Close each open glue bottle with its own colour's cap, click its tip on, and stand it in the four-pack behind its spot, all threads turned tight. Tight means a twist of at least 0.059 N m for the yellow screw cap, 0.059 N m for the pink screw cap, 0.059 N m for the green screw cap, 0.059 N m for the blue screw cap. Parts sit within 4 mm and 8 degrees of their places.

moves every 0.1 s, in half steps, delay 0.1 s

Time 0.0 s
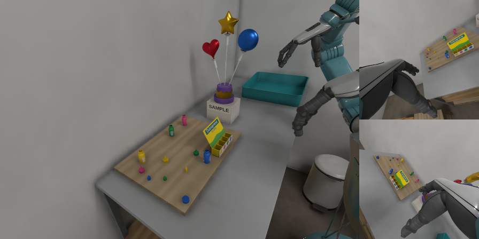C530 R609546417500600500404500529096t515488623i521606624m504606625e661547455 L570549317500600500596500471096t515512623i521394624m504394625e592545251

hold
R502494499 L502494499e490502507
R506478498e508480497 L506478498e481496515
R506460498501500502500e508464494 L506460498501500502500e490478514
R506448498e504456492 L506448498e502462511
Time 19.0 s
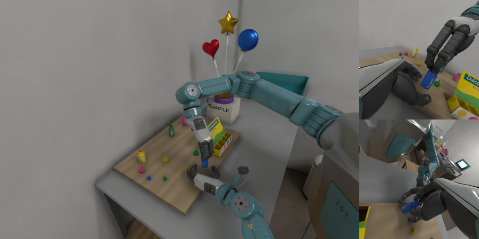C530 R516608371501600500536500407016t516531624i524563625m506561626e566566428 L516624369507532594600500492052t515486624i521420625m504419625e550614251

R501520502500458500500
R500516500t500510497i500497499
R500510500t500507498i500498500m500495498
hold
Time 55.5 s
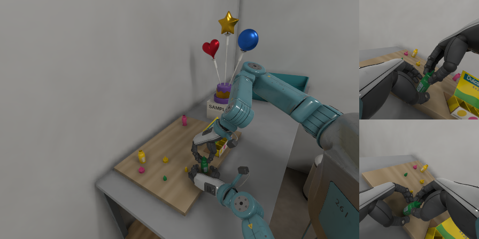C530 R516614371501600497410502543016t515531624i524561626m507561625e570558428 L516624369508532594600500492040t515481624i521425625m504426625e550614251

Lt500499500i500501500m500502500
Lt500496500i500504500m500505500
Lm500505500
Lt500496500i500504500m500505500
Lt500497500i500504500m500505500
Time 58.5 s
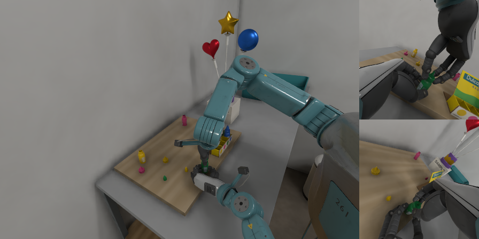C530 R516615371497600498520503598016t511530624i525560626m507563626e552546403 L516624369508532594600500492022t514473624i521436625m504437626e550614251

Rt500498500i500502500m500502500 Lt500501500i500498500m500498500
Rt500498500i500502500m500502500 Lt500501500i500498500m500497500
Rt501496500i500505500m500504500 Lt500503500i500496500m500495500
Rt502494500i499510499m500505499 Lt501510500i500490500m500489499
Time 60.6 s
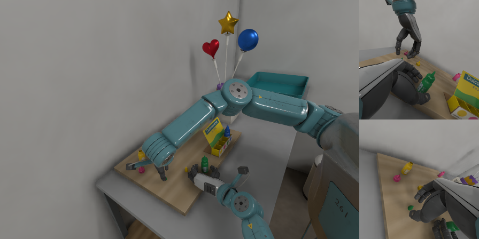C530 R479620363500600500497500600032t515524624i524570626m507570625e539557377 L516624369508532594600500492044t515482624i521424625m504424625e550614251

hold
hold
R500512500t500504500i500495500m500495500
R499522498t500503499i500498499m500498499
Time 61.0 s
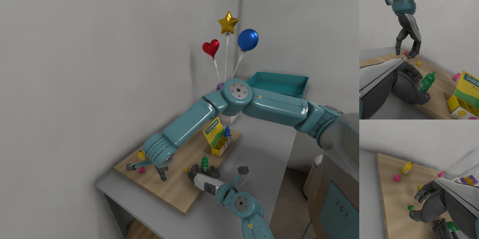C530 R479621363500600500497500600032t515524624i524570626m507570626e539557377 L516624369508532594600500492044t515482624i521424625m504424625e550614251

R499528498t500507499i500496499m499496499
R500526500t500503500i500497500m500497500
R500516500t500501500i500499500m500498500
R500506500t500499501
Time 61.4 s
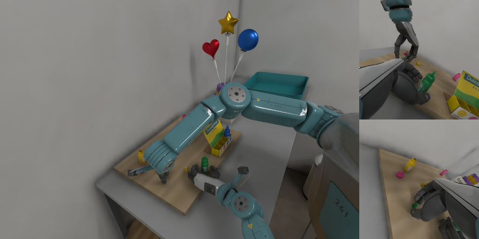C530 R479626363500600501497499600021t515529624i524565625m506565625e538560377 L516624369508532594600500492044t515482624i521424625m504424625e550614251

R500500500t500501500i500499500m500499500
Rt500505499i500498500m500498500
Rt500503500i500497500m500497500 Lt500503500i500497500m500498500
Rt500503500i500496500m500496500 Lt500504500i500496500m500496500
Rt500502501m500496501 Lt500504500i500496500
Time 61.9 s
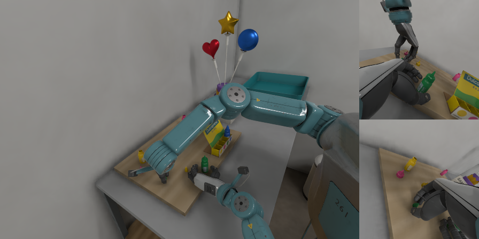C530 R478626363500600500497500600016t515532624i524563625m507563625e538561377 L516624369508532594600500492046t515484624i521423625m504423625e550614251

Rt500503500i500496500m500496500
Rt500504500i500496500m500495500
Rt500504500i500496500m500494500
Rt500504500i500496500m500495500
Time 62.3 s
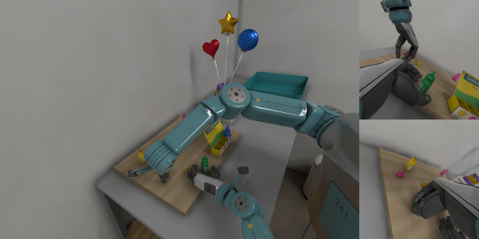C530 R478626363500600500497500600008t516535624i524559625m507557625e538560377 L516624369508532594600500492052t515486624i521420625m504420625e550614251

Rt500499500i500496500m500500499
Rt500503499i500499500m500498499
Rt500507498i499499499m500497499
R500494500t500509497i499499499m499496499
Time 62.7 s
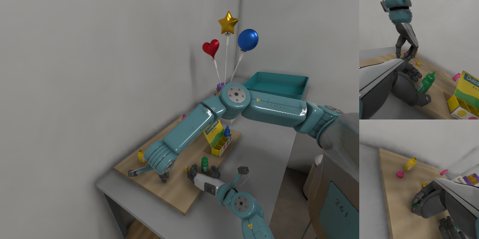C530 R478626363500600500497500600006t515535625i524557626m507555625e538560377 L516624369508532594600500492052t515486624i521420625m504420625e550614251

R508462502i499498499
R525430505t500507498i500496499m500496498
R564430512500502500500m500496498e534436550 Le502500499
R601448521500504500500i499496499e546434575
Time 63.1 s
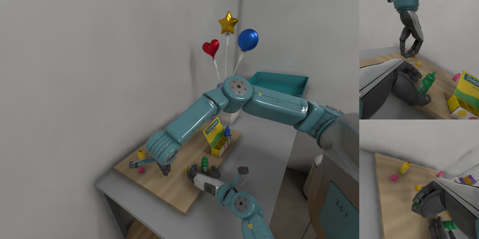C530 R482617364500600500497500600003t516538624i524557625m506555625e540556379 L516624369508532594600500492052t515486624i521420625m504420625e550614251

R621460525499506498500t499507498m500495498e551446582
R622462523499508498500t499508498i499496499e552456573
R611468521501508497500t500509497i499496498e549464558
R592474518501506497500
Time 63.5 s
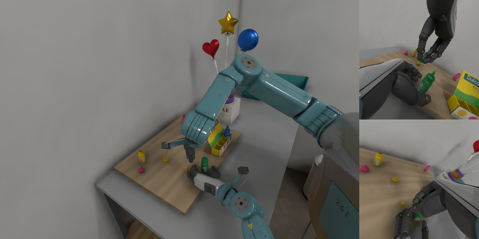C530 R507608369499600500501500600002t516538624i524556625m507554625e550544395 L516624369508532594600500492052t515486624i521420625m504420625e550614251

R554484512
Rt499508497
Rt499506498
Rt498505498i500497499m499496498
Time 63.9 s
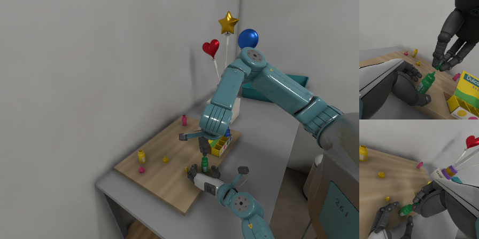C530 R516605371500600500503500600002t516538624i523556625m507554625e556540402 L516624369508532594600500492052t515486624i521420625m504420625e550614251

R500502500502500499500
R502504499508500497500t499507498i499497499
R502508499514500495500m500496498
R500516500512500497500
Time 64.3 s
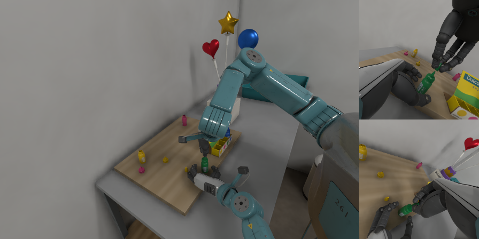C530 R517605371501600504503496600002t516538624i524556625m506554625e555540401 L516624369508532594600500492052t515486624i521420625m504420625e550614251

R500520500
R500520500
R500516500
R500514500
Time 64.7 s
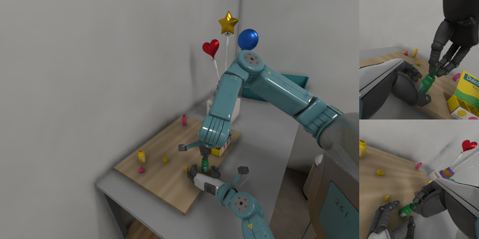C530 R517609371502600508502492600002t516538624i523556625m506554625e553541398 L516624369508532594600500492052t515486624i521420625m504420625e550614251

R498516501t499508497i499496499m500496498
R498518501t499510497i499495499m500495498
R500518500t499511496i499495498
R500518500
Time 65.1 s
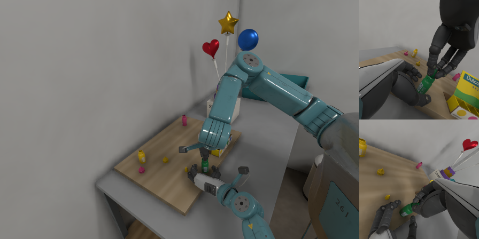C530 R517611371502600508503492600002t516538624i523556625m506554625e552542398 L516624369508532594600500492052t515486624i521420625m504420625e550614251

Ri499495498
Rt501511496
hold
R498514501
R498506501t500509497i499496499
R498494501t500508497
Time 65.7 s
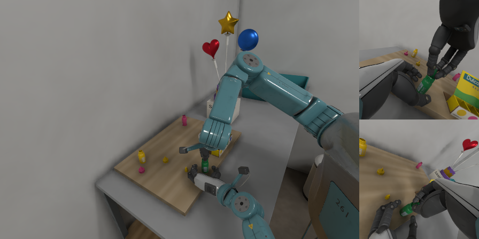C530 R517611371502600508502492600001t516539623i524556625m506554625e552542398 L516624369508532594600500492052t515486624i521420625m504420625e550614251

R498484501t500507498i499496499m500496498
R500476500
R500470500t499504499i499497499m500498499e511480495
R500472500e513474491
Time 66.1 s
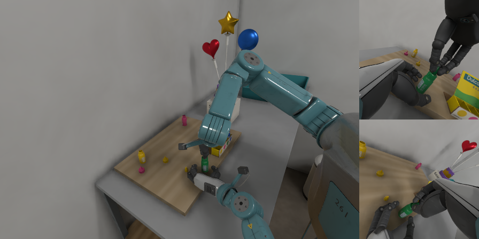C530 R517607371502600508502492600002t517538624i524557625m506554625e553541398 L516624369508532594600500492052t515486624i521420625m504420625e550614251

R500482500
R500494500i500498499
hold
hold
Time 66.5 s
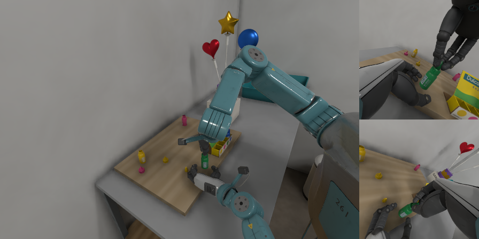C530 R517604371502600508502492600003t517538624i524557625m507554625e555538397 L516624369508532594600500492052t515486624i521420625m504420625e550614251

hold
R508496512500476500500
R517492525500446500500
R527486537501418502500
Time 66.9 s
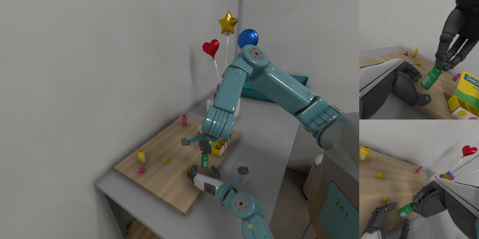C530 R518604372501600508490492599003t517538624i524557625m507554625e556538399 L516624369508532594600500492052t515486624i521420625m504420625e550614251

R532484544503400501500
R534482547503394501500t499506498i499497499m500497498e602564636
R535482549503394501500e620602638
R533484545500398500500e625638620
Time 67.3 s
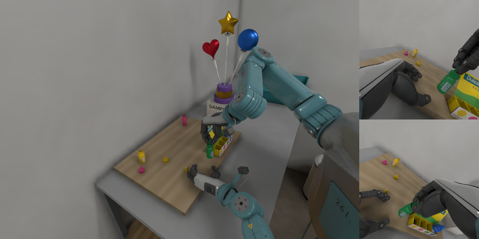C530 R524600382495600508427491568002t517538624i524557625m507554625e573544423 L516624369508532594600500492052t515486624i521420625m504420625e550614251

R531486542500404500500e618658589
R530486545503406501500i499496499
R531488549503404501500e609624525 Le500500500
R531486549500404500500e590590509
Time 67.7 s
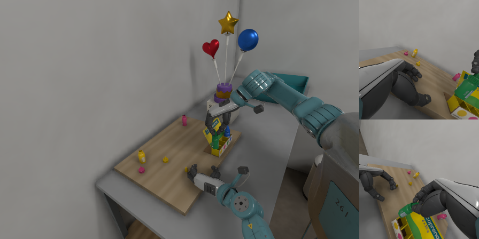C530 R530597390490599502401490502002t517538624i524557625m507554625e598574443 L516624369508532594600500492052t515486624i521420625m504420625e550614251

R532486551500404500500
R530482547499402503500
R529484550499396503500
R531486549501390502500
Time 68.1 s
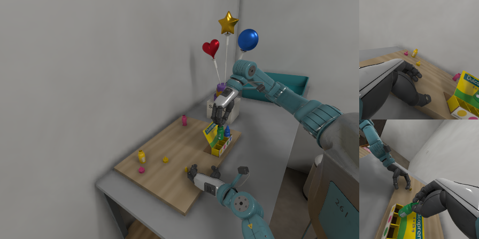C530 R537593401490599494423488437002t517538624i524557625m507554625e612588444 L516624369508532594600500492052t515486624i521420625m504420625e550614251

R524504539501386502500
R516526528500388500500
R508536516499404498500
R503534505501426497500
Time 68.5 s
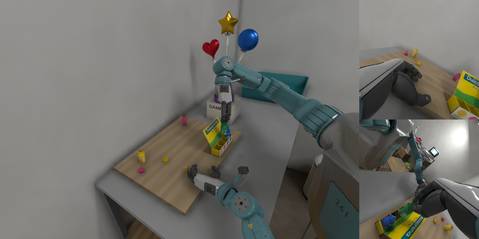C530 R542595408496599487492486401002t517538624i524557625m507554625e606582444 L516624369507532594600500492052t515486624i521420625m504420625e550614251

R500522500502458499500
hold
Rt498505499i499497499m499498500
Rt498504499i499498499
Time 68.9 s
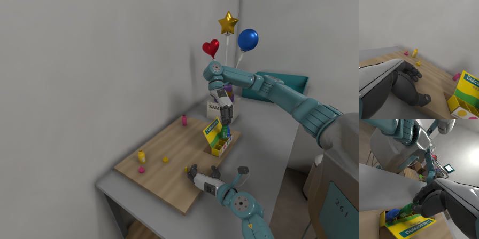C530 R542599409500599486517486403002t517538624i524557625m507554625e599578443 L516624369508532594600500492052t515486624i521420625m504420625e550614251

hold
hold
R500504500t500504499
R500510500499498498500
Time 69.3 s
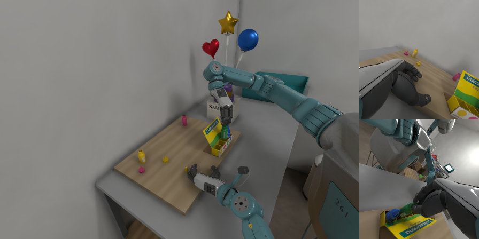C530 R542599409500599486517486402003t516538624i524557625m506554626e599578443 L516624369508532594600500492052t515486624i521420625m504420625e550614251

R502520499
R500526500
R500530500
R500532500
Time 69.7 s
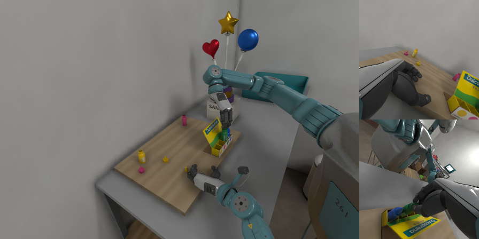C530 R542604409501599486518486403003t516538624i524557625m506554626e600579443 L516624369508532594600500492052t515486624i521420625m504420625e550614251

R500530500
R500524500
R500512500
hold
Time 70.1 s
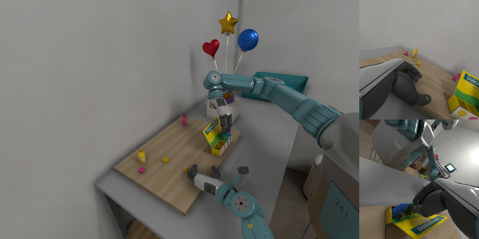C530 R542609409501599486518486403003t516538624i524557625m506554626e601580444 L516624369508532594600500492052t515486624i521420625m504420625e550614251

hold
R500502500t500502499i500499499m500499499
Rt499500500i500499500m500499500
Rt500499500i500501500m500501500
Rt500498500i500502500m500502500
